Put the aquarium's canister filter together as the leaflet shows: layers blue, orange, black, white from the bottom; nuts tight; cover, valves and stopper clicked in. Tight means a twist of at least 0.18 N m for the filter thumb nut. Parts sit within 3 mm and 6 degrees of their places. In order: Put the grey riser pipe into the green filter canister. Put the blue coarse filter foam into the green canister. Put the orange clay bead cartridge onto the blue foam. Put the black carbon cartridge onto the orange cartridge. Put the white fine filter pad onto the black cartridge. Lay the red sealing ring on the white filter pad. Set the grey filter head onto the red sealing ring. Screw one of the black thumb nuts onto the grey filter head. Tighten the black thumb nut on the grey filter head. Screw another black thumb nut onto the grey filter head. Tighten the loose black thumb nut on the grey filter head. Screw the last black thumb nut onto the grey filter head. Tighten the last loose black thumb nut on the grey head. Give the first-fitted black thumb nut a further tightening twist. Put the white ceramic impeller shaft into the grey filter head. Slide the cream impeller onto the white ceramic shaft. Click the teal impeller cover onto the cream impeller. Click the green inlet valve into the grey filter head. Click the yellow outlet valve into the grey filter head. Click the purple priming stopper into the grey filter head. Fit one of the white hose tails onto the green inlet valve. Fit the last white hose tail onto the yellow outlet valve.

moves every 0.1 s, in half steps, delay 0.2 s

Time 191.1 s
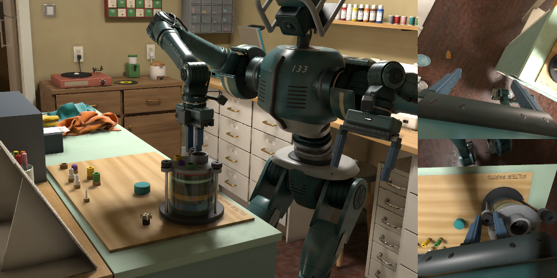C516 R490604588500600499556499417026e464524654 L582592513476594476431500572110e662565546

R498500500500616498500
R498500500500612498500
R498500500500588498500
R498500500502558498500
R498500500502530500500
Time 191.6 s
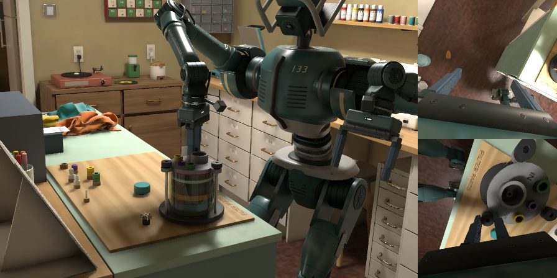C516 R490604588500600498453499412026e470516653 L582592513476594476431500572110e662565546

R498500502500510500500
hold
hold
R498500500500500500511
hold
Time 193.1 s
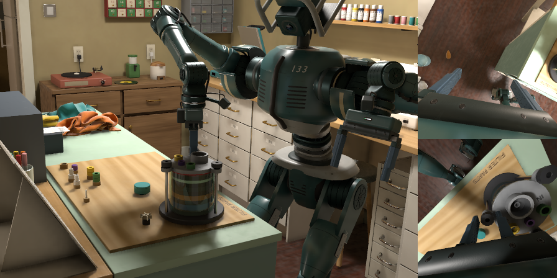C516 R490604588501600498526498403037e465522654 L582592513476594476431500572110e662565546

R500500500500384500500
R500500500498382500500
R500500500498384502500e488522502
R500500500498384502500
R500500500500386500500
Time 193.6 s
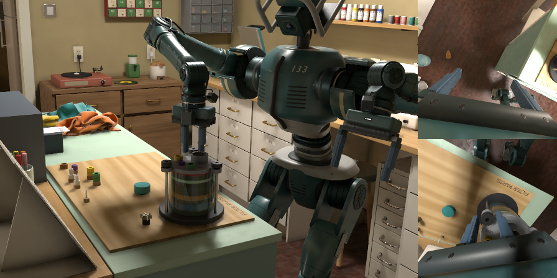C516 R490604588501600498596499471037e461529655 L582592513476594476431500572110e662565546

R500500500500384500500e494516499
R500500500498382502500
R500500500498384502500
R500502500500384500500
R500500498500384500500
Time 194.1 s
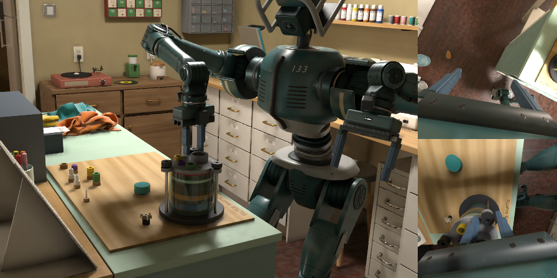C516 R490604588500600498560501580037e458535656 L582592513476594476431500572110e662565546

R500500500500388502500
R500500500500414502500e498508498
R500500500498442500481
R500500500500472500500
R500500500500492500500
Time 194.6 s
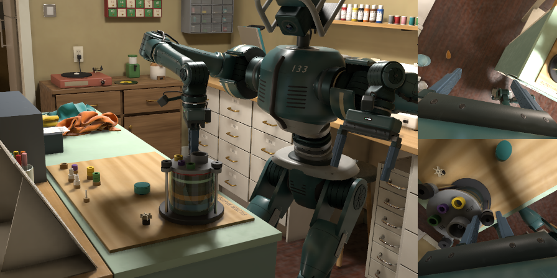C516 R490604588501600499481502598036e457540655 L582592513476594476431500572110e662565546

R500500500
R500500500500508500500
R500500500500550500491
R500500500500594498500e506484499
R500500500502614498500
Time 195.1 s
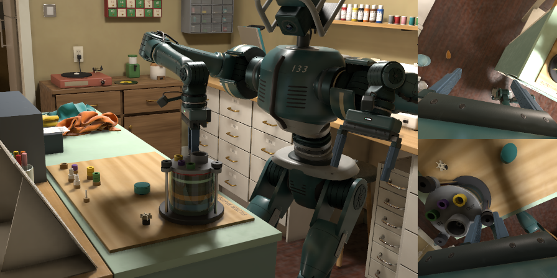C516 R490604588501600498480502598026e457540656 L582592513476594476431500572110e662565546

R500500500502616498500
R500500500502616498500e508480499
R500500500502616498500
R500500498502618498500
R500500498502618498500e512476496
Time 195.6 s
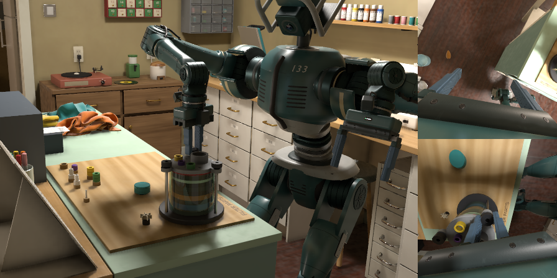C516 R490604588501600498576501565026e458535656 L582592513476594476431500572110e662565546

R500500498500618498500
R500500498500618498500
R500500498502616498500
R500500498502616498500e516472497
R500500498500616498500
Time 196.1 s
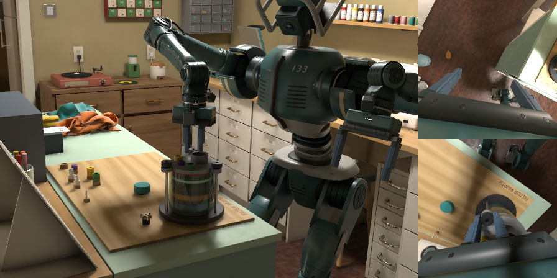C516 R490604588500600498591499460026e461529655 L582592513476594476431500572110e662565546

R498500498500618498500
R498500500500614498500
R498500500500614498500e524468496
R498500500500616500500
R498500500502612500500
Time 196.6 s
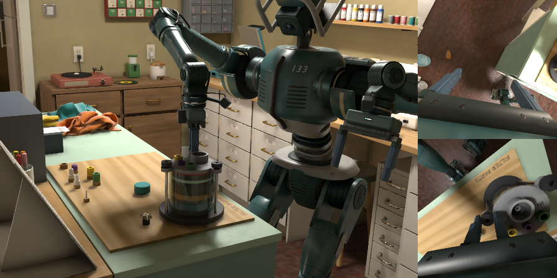C516 R490604588501600498505498400026e465522654 L582592513476594476431500572110e662565546

R498500500502588500500
R498500500500558500500
R498500502500530500500
hold
hold
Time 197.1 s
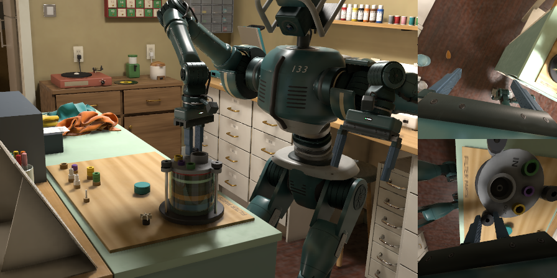C516 R490604588500600498431499427026e472515653 L582592513476594476431500572110e662566546

R498500502502500500511
hold
hold
hold
R502500500500490500500
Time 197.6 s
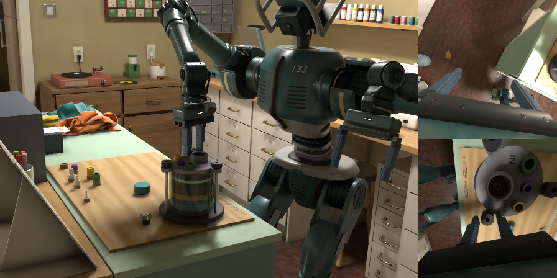C516 R490604588500600499430499429037e472514652 L582592513476594476431500572110e662566546

R502500500498450500500
R500500500498406500500
R500502500500386500500
R500500498500386502500
R500500498498382502500
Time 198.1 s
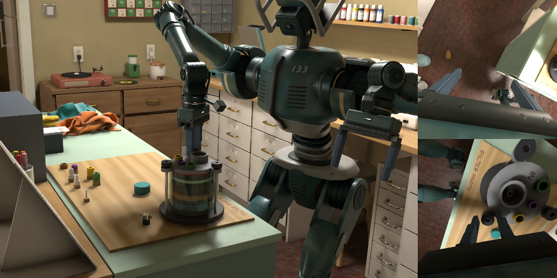C516 R490604588501600498481499402037e467519654 L582592513476594476431500572110e662566546

R500500500498382500500e481526505
R500500500500382500500
R500500500500384502500
R500502500498386502500
R500500500498382500500
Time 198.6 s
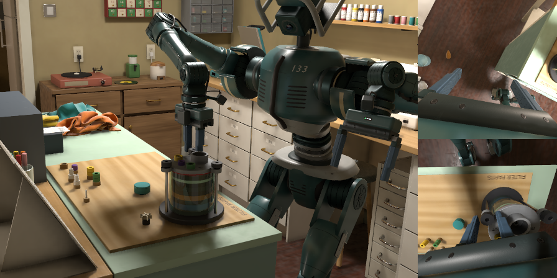C516 R490604588501600499573498432037e463526655 L582592513476594476431500572110e662565546

R500500500500384500500e490520502
R500500500500386502500
R500500500498384502500
R500500500498382500500
R500502500500382500500
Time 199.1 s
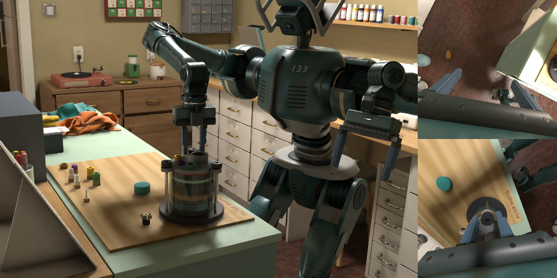C516 R490604588500600499594500535037e460532655 L582592513476594476431500572110e662565546

R500500500500386502500e496514499
R500500500498382502500
R500500500498388500500
R500500500500414500500
R500500500500444502481
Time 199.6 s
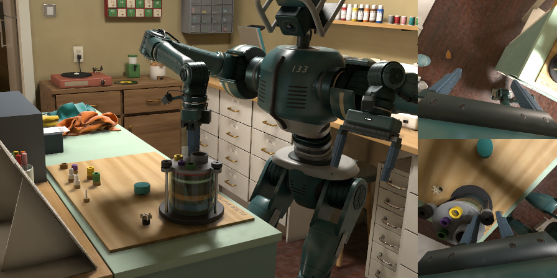C516 R490604588501600498499502600037e457540656 L582592513476594476431500572110e662565546

R500500500500470502500
hold
hold
R500500500500508500500
R500500500500550498500e504488499
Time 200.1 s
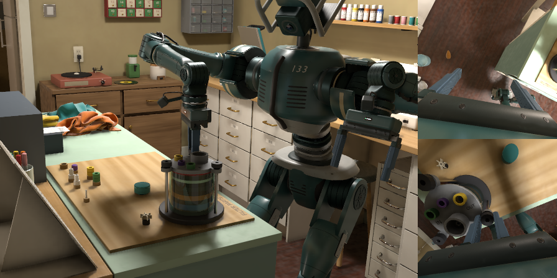C516 R490604588500600498473502596026e456541656 L582592513476594476431500572110e662565546

R500500500500594498500
R500500500502612498500
R500500500502616498500e508480499
R500500500500618498500
R500500500500616498500
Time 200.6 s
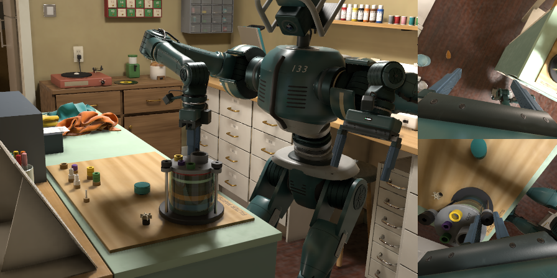C516 R490604588501600498551501586026e458537656 L582592513476594476431500572110e662565546

R500500500502616498500e510476498
R500500500502616498500
R500500500502616498500
R500500500502616498500
R500500500500616498500e514474498
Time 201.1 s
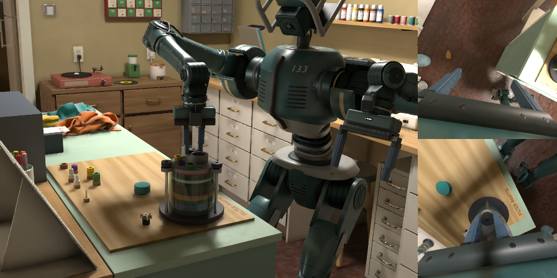C516 R490604588500600498600500503026e460532655 L582592513476594476431500572110e662565546

R500500500500616498500
R500500500500618498500
R500500500500620498500e518472497
R500500500500620498500
R500500500500616498500
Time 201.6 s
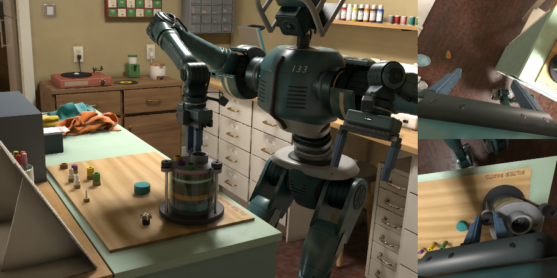C516 R490604588500600499537499407026e465523654 L582592513476594476431500572110e662566546

R500500500500616498500
R500500500500612498500e527468493
R500500500500590498500
R500500500502556500500
R498500500502528500500
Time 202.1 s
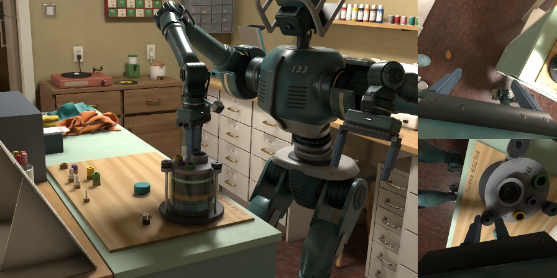C516 R490604588501600498442499418027e470516653 L582592513476594476431500572110e662566546

hold
R500500500
hold
R500500500500500500510
hold
hold
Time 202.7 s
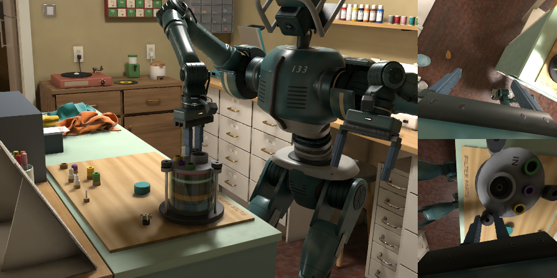C516 R490604588501600499433500426027e471515652 L582592513476594476431500572110e662566546

hold
R500496500
R500480500
R502462498498490500500
R503458493498456500500
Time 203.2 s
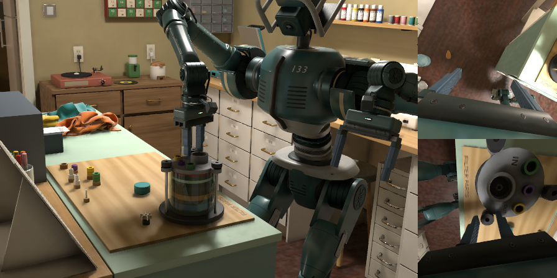C516 R490602588501600499433500426037e471515653 L582592513476594476431500572110e662566546

R506464487500420502500
R509474480500404502500
R514482475500402500500
R516490473500402500500
R515496471500404502500
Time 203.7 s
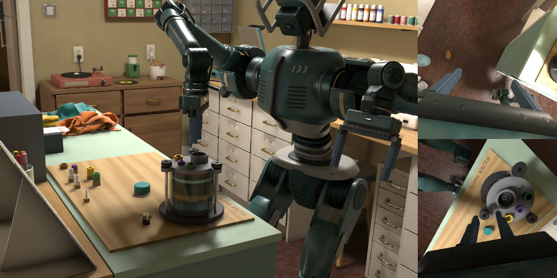C516 R492594585500600498488499401037e470516654 L582592513476594476431500572110e662566546

R515498471500404502500
R517498469500400500500
R519498468500398500500e505524467
R519498468500398500500e507520468
R519498468500398500500e507524468
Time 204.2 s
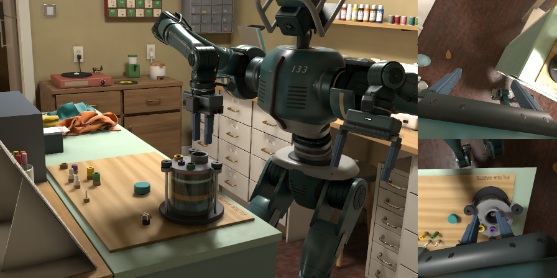C516 R497592576500600500579499439037e469525644 L582592513476594476431500572110e662566546

R517500469500398500500e509526468
R517500469500400500500
R517500469500400500500
R517500471500400500500
R515502471500404500500
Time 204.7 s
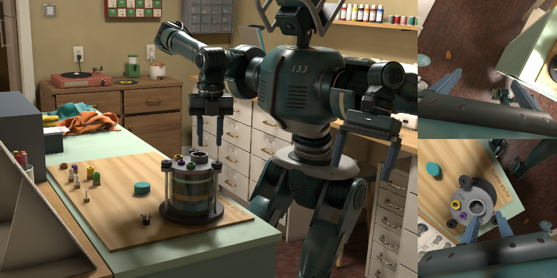C516 R502592567500600500595500531037e471532635 L582592513476594476431500572110e662565546

R516510473500404498500
R514518477500404498500
R510522484500416500500
R505524493500438500500
R502516498500464500500
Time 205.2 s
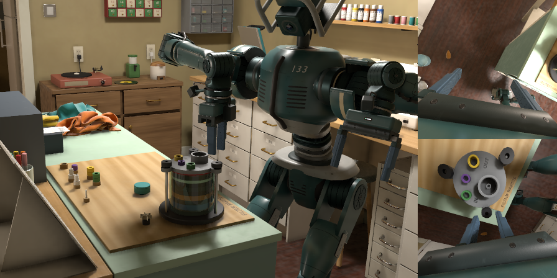C516 R505595561500600501542499591037e474538629 L582592513476594476431500572110e662565546

hold
hold
hold
R500514500498498498500
R500526500496496499500
